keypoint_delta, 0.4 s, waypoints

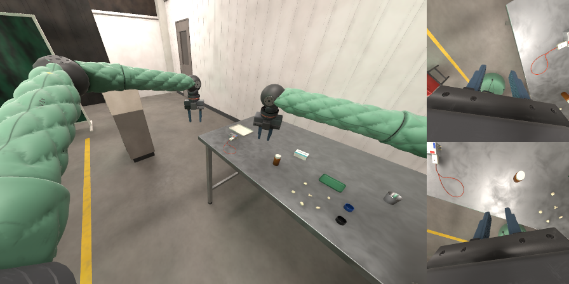R 243 359 586, 9 98 18, 92 -1 -40, 31. L -111 371 806, 0 100 -7, 100 0 1, 51. Camera 570, 0 55 83, 100 0 0

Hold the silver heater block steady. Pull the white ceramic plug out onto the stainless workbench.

R390543615539480553532481539 L621527584506499507514499462
